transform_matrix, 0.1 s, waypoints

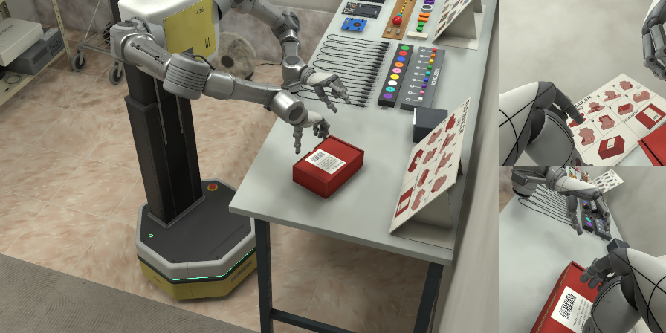R 580 40 980, 0 1 -100, 6 100 1, 88, tips 10 -2 134, 25 103 135, 7 103 135, -11 104 132. L 552 261 982, 76 -2 -65, -65 1 -76, 43, tips 12 -10 135, 16 -92 136, 7 -47 80, -11 -43 72. Base. Camera 1483 -1186 2240, -51 54 -67, 75 66 -4
right matrix: -0.998 0.063 0.002 0.580 0.064 0.998 0.009 0.040 -0.002 0.009 -1.000 0.980; gripper: 0.088; thumb: 0.010 -0.002 0.134; index: 0.025 0.103 0.135; middle: 0.007 0.103 0.135; ring: -0.011 0.104 0.132
left matrix: -0.025 -0.646 0.763 0.552 -1.000 0.014 -0.021 0.261 0.002 -0.764 -0.646 0.982; gripper: 0.043; thumb: 0.012 -0.010 0.135; index: 0.016 -0.092 0.136; middle: 0.007 -0.047 0.080; ring: -0.011 -0.043 0.072
base: 0.000 0.000 0.000

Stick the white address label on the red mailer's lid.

right matrix: -0.991 0.133 -0.003 0.571 0.133 0.991 0.000 0.005 0.003 0.000 -1.000 1.000; gripper: 0.103; thumb: 0.009 -0.011 0.133; index: 0.025 0.109 0.135; middle: 0.007 0.113 0.135; ring: -0.011 0.113 0.132
left matrix: -0.022 -0.646 0.763 0.552 -1.000 0.013 -0.018 0.262 0.002 -0.764 -0.646 0.981; gripper: 0.057; thumb: 0.010 0.001 0.134; index: 0.016 -0.103 0.135
